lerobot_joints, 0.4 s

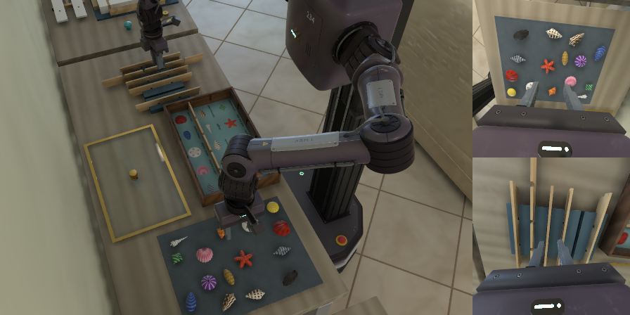R joints 95 67 -115 90 -70 2 100, 466 -412 96, 0 0 -100, -23 97 0, 26. L joints 118 62 -131 101 -71 9 37, 463 360 163, 0 0 -100, 100 0 0, 50. Torso joints 793. Base. Camera 687 898 1198, -23 -57 -79, -93 37 0
{"right_j1.pos": 95.3, "right_j2.pos": 67.1, "right_j3.pos": -114.9, "right_j4.pos": 90.5, "right_j5.pos": -69.5, "right_j6.pos": 2.0, "right_j7.pos": 100.1, "right_grip.pos": 23, "left_j1.pos": 117.6, "left_j2.pos": 61.9, "left_j3.pos": -131.1, "left_j4.pos": 101.4, "left_j5.pos": -71.4, "left_j6.pos": 9.0, "left_j7.pos": 36.6, "left_grip.pos": 46, "t1.pos": 793.3, "forward.pos": 0.0, "left.pos": 0.0, "turn_left.pos": 0.0}

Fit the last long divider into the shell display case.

{"right_j1.pos": 90.6, "right_j2.pos": 66.2, "right_j3.pos": -114.6, "right_j4.pos": 79.5, "right_j5.pos": -66.2, "right_j6.pos": 4.3, "right_j7.pos": 101.6, "right_grip.pos": 23, "left_j1.pos": 117.6, "left_j2.pos": 61.9, "left_j3.pos": -131.1, "left_j4.pos": 101.4, "left_j5.pos": -71.4, "left_j6.pos": 9.0, "left_j7.pos": 36.6, "left_grip.pos": 46, "t1.pos": 793.8, "forward.pos": 0.0, "left.pos": 0.1, "turn_left.pos": 0.0}
